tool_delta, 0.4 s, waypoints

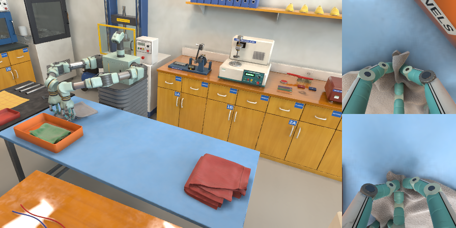R -812 920 1553, 0 100 -1, 62 1 79, 6, tips 0 -5 145, 11 9 146, -13 7 145. L -696 919 1486, 0 100 0, -70 0 -72, 22, tips 0 9 149, 13 -8 149, -28 -16 147. Base. Camera 940, 3 50 87, 100 -5 0

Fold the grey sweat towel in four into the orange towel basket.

R501500502500500500530t500528479i463477464m535479468 L499500505500500500512t500465473i459525460m541524474 B500500500
